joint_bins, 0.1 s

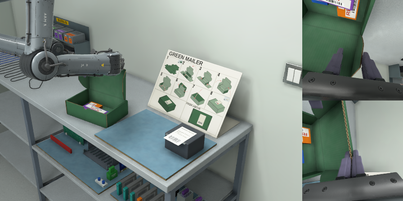R joints -24 5 13 104 -49 -15 108, 406 -180 1103, 70 55 -47, 54 3 84, 6. L joints -8 7 -57 93 49 -45 11, 365 1 1037, 63 -6 -78, 0 100 -7, 45. Torso joints 767. Base. Camera -709 -1158 1701, 73 51 -47, 57 -82 1

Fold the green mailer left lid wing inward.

128 128 128 128 128 128 128 1 129 126 129 126 120 129 132 122 128 128 128 128
